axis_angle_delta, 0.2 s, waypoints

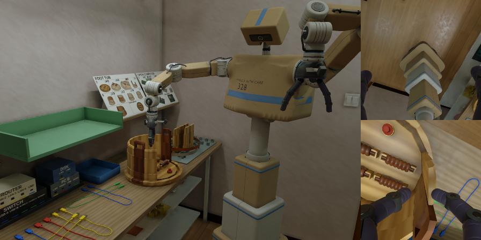R 466 -364 244, 2 2 -100, 67 74 3, 26, tips 0 -21 146, 0 22 147. L 336 402 560, 0 0 -100, 77 -64 0, 126, tips 0 75 146, 0 -74 147. Base. Camera 1188 829 716, -59 -77 -24, -80 61 2

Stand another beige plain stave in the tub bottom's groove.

right position: -4.2 -3.1 1.7; rotation: -0.04 0.05 -1.00 10.9; gripper: 2.6; thumb: 0.0 -0.1 0.0; index: 0.0 -0.1 0.0
left position: 0.0 0.0 0.0; rotation: 1.00 0.00 0.00 0.1
base: 0.0 0.0 0.0
